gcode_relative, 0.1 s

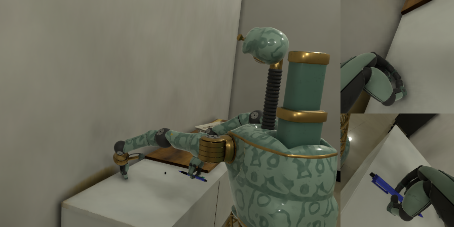R 377 92 45, 6 4 -100, -50 87 0, 1, tips 14 28 90, 16 47 91, 5 38 54. L 532 345 -3, -1 -17 -99, -100 7 0, 0, tips 15 -32 90, 16 -44 91, 5 -36 60. Camera -885 699 588, 92 -35 -19, -34 -94 8

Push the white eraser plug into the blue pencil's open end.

T1 G91 G1 X0.0 Y0.0 Z0.0 A0.0 B0.0 C0.0 S0.5
T2 G91 G1 X0.3 Y0.2 Z2.3
